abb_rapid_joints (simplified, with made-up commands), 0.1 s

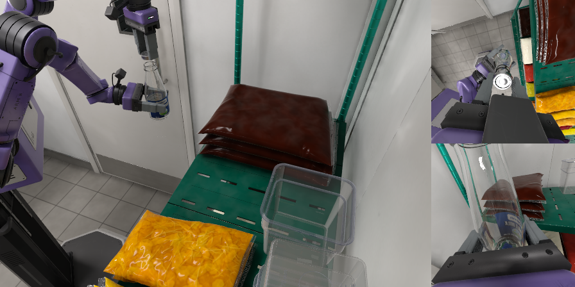R joints 145 -12 46 115 39 98 114, 523 -42 1120, 91 -37 -21, -37 -93 0, 75. L joints 147 -14 39 47 31 -122 101, 504 -36 1291, 0 0 -100, 36 -93 0, 42. Torso joints 789. Camera 378 -842 1649, 28 68 -68, 92 -40 -2
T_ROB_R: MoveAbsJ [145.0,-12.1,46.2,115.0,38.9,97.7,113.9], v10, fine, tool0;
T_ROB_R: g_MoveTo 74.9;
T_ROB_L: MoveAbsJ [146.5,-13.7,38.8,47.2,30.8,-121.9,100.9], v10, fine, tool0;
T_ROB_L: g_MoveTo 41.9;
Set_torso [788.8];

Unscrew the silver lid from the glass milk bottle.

T_ROB_R: MoveAbsJ [145.2,-12.0,46.3,115.1,39.0,97.8,113.8], v20, fine, tool0;
T_ROB_R: g_MoveTo 64.9;
T_ROB_L: MoveAbsJ [146.5,-13.8,38.9,46.4,31.4,-123.0,101.4], v40, fine, tool0;
T_ROB_L: g_MoveTo 31.9;
